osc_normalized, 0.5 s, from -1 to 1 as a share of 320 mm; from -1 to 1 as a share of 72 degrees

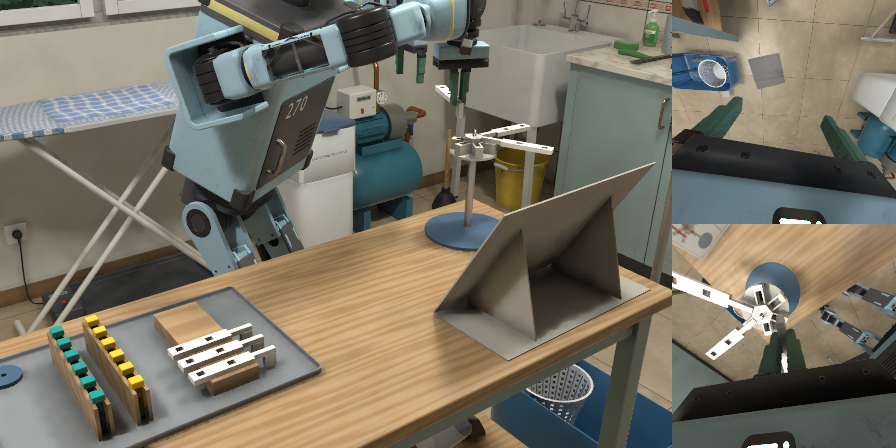R 455 50 322, 0 1 -100, -81 -59 0, 9. L 162 539 239, 0 0 -100, -77 64 0, 110. Base. Camera 910 -1512 770, -39 82 -42, 90 43 0

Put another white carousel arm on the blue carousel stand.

[0.045, 0.122, -0.106, 0.006, 0.002, -0.061, 1.00, 0.000, 0.000, 0.000, 0.000, 0.000, 0.000, -1.00, 0.000, 0.000, 0.000]
